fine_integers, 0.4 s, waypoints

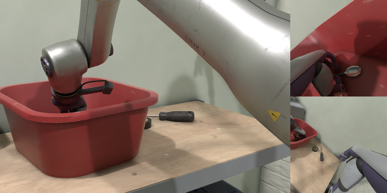R 536 -81 1150, 1 0 -100, 91 41 1, 106, tips 16 -12 136, 28 115 137, 6 116 138, -18 116 134. L 623 402 796, 1 1 -100, -99 17 -1, 2, tips 17 -33 114, 25 -67 114, 5 -34 91, -11 -30 81. Camera -182 489 1105, 93 -30 -23, -30 -95 1
53625,-8065,114955,17032,26317,112,10560,1643,-1218,13571,2838,11472,13732,550,11578,13785,-1762,11581,13386,62346,40176,79611,-20192,23905,16,153,1699,-3279,11362,2458,-6738,11392,550,-3426,9095,-1096,-2970,8076

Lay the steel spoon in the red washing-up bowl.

53620,-8067,114957,17071,26369,17,10560,1639,-1214,13572,2838,11469,13733,550,11575,13786,-1762,11577,13388,62318,40108,83393,-20308,23915,-72,1259,1701,-2662,11360,2471,-7507,11442,550,-3667,9856,-1096,-3114,8767
